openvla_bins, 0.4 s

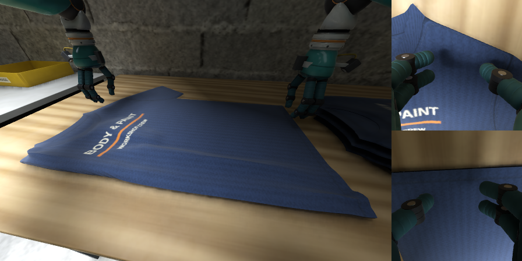R 288 -66 382, -1 81 59, -15 58 -80, 49, tips 0 -34 145, 12 32 147, -12 32 146. L -321 -126 460, -1 81 59, 17 -58 80, 49, tips 0 34 145, 12 -32 146, -12 -32 146. Base. Head 5 38. Camera 234, 0 -79 -61

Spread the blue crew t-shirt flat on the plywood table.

129 140 140 130 128 129 100 128 128 128 128 128 128 128 128 128 128 141 140 131 129 127 100 128 128 128 128 128 128 128 128 128 128 128 128 128 128
